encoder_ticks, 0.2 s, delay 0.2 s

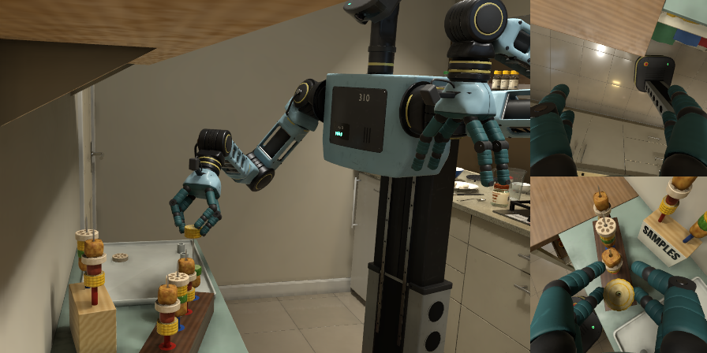R joints 21 30 -31 117 41 -76 89, 500 -75 225, 45 45 -77, 71 -71 0, 29, tips 19 -23 131, 19 23 131, -19 24 131, -19 -24 131. L joints 86 110 -57 125 -71 113 -70, 273 435 427, 0 0 -100, 0 -100 0, 112, tips 19 66 131, 19 -66 131, -19 -66 131, -19 66 131. Torso joints 873. Base. Camera 937 972 548, -50 -85 -18, -86 50 4
2289,2386,1699,3385,2515,1180,3061,29,19,-23,131,19,23,131,-19,24,131,-19,-24,131,3025,3299,1403,3474,1244,3330,1248,112,19,66,131,19,-66,131,-19,-66,131,-19,66,131,873,0,0,2048

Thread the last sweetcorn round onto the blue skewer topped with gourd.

2241,2383,1679,3334,2484,1264,3028,30,19,-23,131,19,23,131,-19,15,129,-19,-15,129,3025,3298,1403,3473,1244,3330,1248,112,19,66,131,19,-66,131,-19,-66,131,-19,66,131,873,0,0,2048
